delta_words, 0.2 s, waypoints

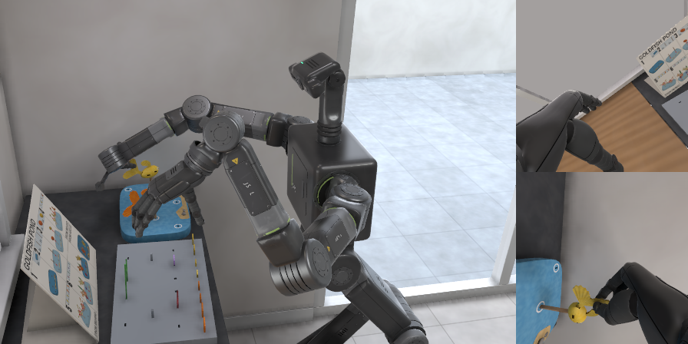R -414 907 1796, 50 58 65, -73 -12 67, 0, tips 15 39 124, 17 52 126, 6 45 63, -10 43 56, -22 42 51. L -154 607 955, 0 100 0, 98 0 20, 96, tips 15 12 123, 21 -106 124, 4 -106 125, -13 -107 122, -28 -104 102. Base. Camera 1089, 1 46 89, 100 -3 0

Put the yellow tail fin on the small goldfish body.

R right 6 down 7 away 6 tipaway 0t501510497i502488495m500500500r500499500l501499501 L right 0 tipaway 0 B500500500
